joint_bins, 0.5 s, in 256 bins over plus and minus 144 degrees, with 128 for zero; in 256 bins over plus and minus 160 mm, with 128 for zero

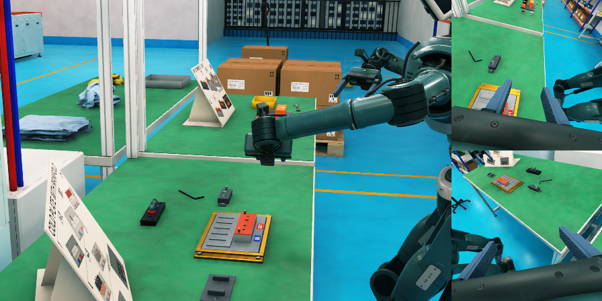R joints -17 65 30 121 -64 75 -49, 364 -288 270, 29 77 -57, 94 -35 0, 110. L joints 101 87 -118 86 -24 70 -99, 416 389 213, 22 -84 -50, -97 -25 -1, 52. Torso joints 431. Base. Camera -73 1806 626, 38 -89 -26, -92 -40 2

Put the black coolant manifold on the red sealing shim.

128 128 128 128 128 128 128 255 128 128 128 128 128 128 128 121 128 151 172 124
